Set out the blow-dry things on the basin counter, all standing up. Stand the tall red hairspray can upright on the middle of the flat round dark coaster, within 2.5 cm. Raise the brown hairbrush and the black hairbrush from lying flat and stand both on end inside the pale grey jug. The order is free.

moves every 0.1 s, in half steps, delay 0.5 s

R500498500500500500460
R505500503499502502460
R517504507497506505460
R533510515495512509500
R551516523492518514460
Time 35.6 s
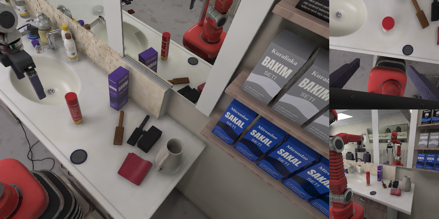C551 R397657387500600499577500437128

R562522529491524518467
R567528532490526519500
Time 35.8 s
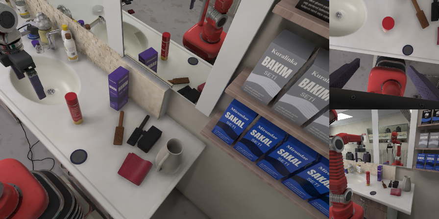C551 R397657387500600499577500437128

R566530533491526520500
R563534534491526520500
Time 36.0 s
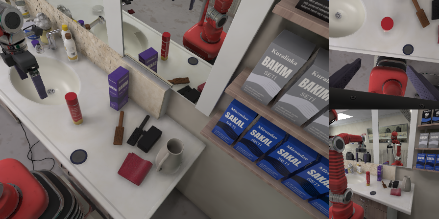C551 R398657388498600498576500435122

R561538535491526518500
R558542536491526518500
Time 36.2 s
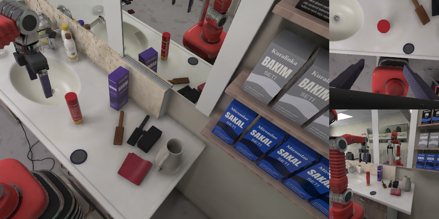C551 R404659390493600496572503430104

R554548536490526519500
R549554535490526519500
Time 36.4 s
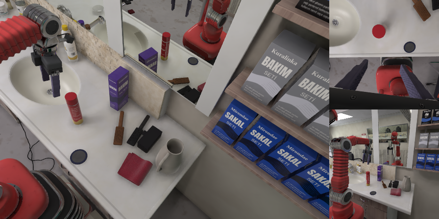C551 R413663395482598493562505422081

R538562534491526520500
R527566530492526519500
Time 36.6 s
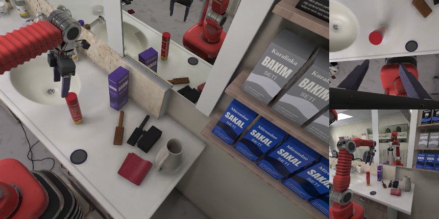C551 R420667398474596492553507416080

R510572528491526518500
R494574524490526519500
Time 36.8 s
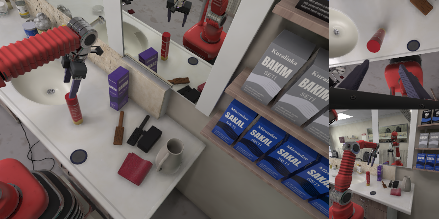C551 R426672402466594491544507411080

R479572518491526520500
R468568512492526519500
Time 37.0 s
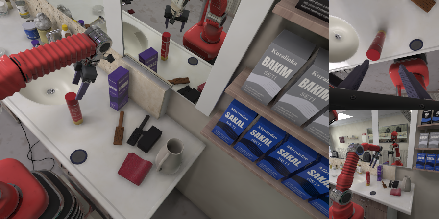C551 R431679406459591491535506407080

R467554507494520515500
R473534504495514509500
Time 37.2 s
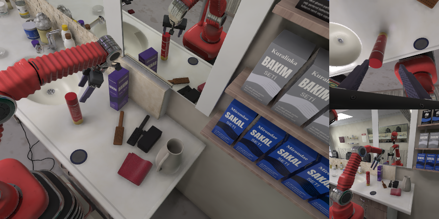C551 R433684408453588492528506404080

R484516500497508505500
hold
